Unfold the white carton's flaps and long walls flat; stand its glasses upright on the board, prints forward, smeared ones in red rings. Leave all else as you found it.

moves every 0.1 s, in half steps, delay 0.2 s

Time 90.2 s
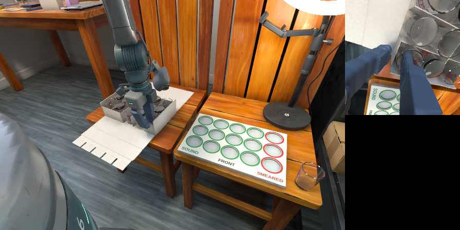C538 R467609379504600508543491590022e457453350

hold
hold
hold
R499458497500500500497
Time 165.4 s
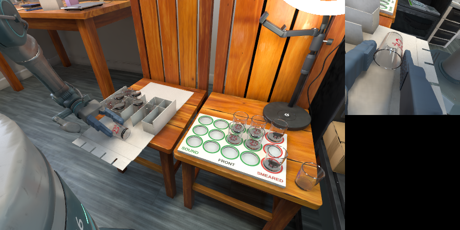C538 R432615371578537450446500416048e399515351

R501426498
R501400498500504504500
R509398493498508510500
R536416484492524531500
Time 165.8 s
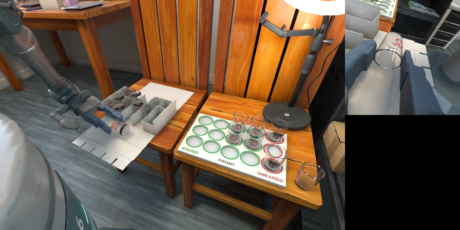C538 R432611371578537450446500416048e399506352

R564444471490542556500
R582470465497554571500
R586486464505556577500
R589494467519558575500
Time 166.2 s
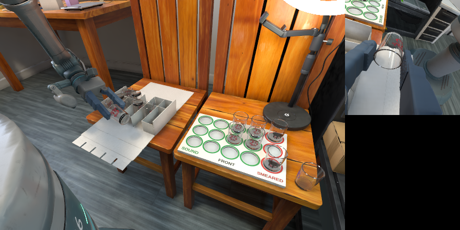C538 R439592368559551437435483426048e411480357

R592494471531558570500
R598490473544558559500
R604490475552558549500
R607490476558554535500
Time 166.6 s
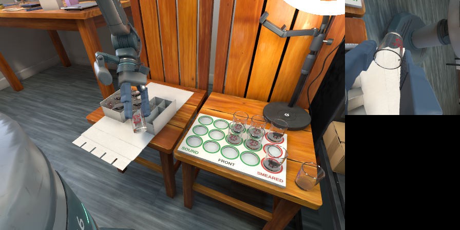C538 R458591362495574433428451450048e451462354

R611490478558550517500
R615488479555546502500
R617488478552542492500
R621488475545536478500
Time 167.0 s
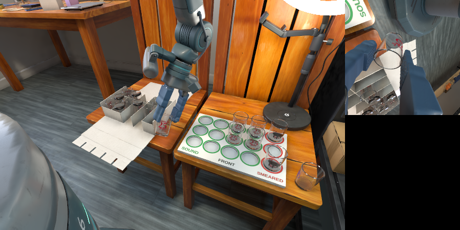C538 R481589357454586478425449459048e485449335

R623490474537530469500
R624490472527524461500
R619496472518520458500
R592524477509512465500
